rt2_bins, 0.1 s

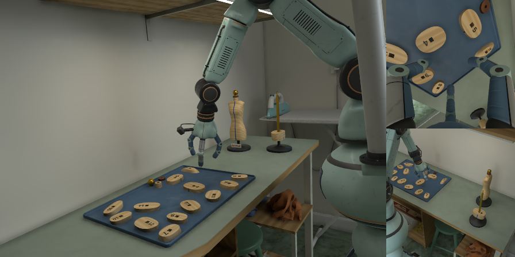R 477 84 110, 24 -12 -96, 39 -90 21, 77, tips 0 -47 146, 40 23 146, -40 23 146. Base. Camera -131 950 419, 58 -79 -19, -81 -58 -9

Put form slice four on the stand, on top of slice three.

0 131 141 122 132 126 119 116 128 128 128 128 128 128 128 128 128 128 128 128
